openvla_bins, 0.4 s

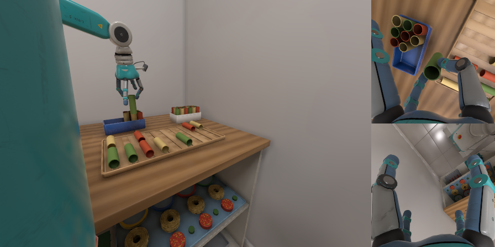R 400 -125 -32, 0 96 30, -64 -23 74, 126, tips 0 -73 123, 72 0 123, 0 72 123, -72 0 123. L -229 -114 525, -4 84 53, 99 -5 15, 24, tips 0 18 123, 93 0 111, 0 -19 123, -93 0 111. Base. Head 50 17. Camera 218, 0 -96 -30

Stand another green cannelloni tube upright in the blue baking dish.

128 128 128 128 128 128 255 128 128 128 128 128 128 128 128 128 128 128 128 84 117 156 125 184 145 41 128 128 128 128 128 128 128 128 128 128 128 128 128 128 128 128 128
